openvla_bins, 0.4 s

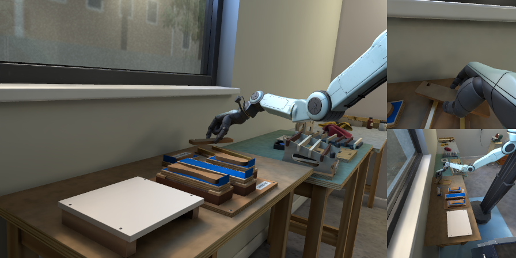R 85 41 1440, -53 84 -13, -51 -19 84, 23, tips 19 27 149, 20 85 150, 8 53 77, -13 50 68. Base. Camera 304, 8 -98 -18

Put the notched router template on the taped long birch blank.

128 121 94 126 150 132 19 128 128 128 128 128 128 128 128 128 128 130 127 128 128 128
